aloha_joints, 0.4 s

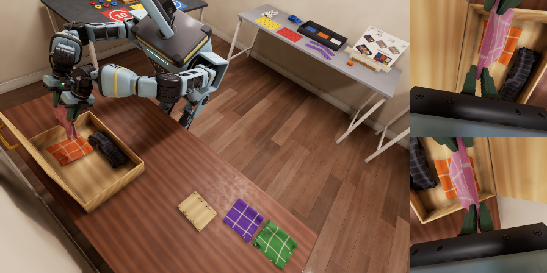R joints 118 20 -78 80 68 -84 -33, 659 -80 248, 46 8 -88, 89 0 46, 8. L joints 135 12 -105 75 88 -67 -26, 658 27 248, 46 -9 -88, -89 0 -46, 11. Torso joints 403. Base. Camera 868 759 1005, -57 -30 -76, -64 75 19
[2.359, 0.216, -1.833, 1.306, 1.536, -1.163, -0.461, 0.10, 2.057, 0.358, -1.357, 1.400, 1.183, -1.468, -0.571, 0.07, 0.403, 0.000, 0.000, 0.000]

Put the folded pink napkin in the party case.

[2.307, 0.178, -1.849, 1.198, 1.471, -1.096, -0.495, 0.05, 2.029, 0.315, -1.374, 1.289, 1.111, -1.371, -0.628, 0.05, 0.405, 0.000, 0.000, 0.000]
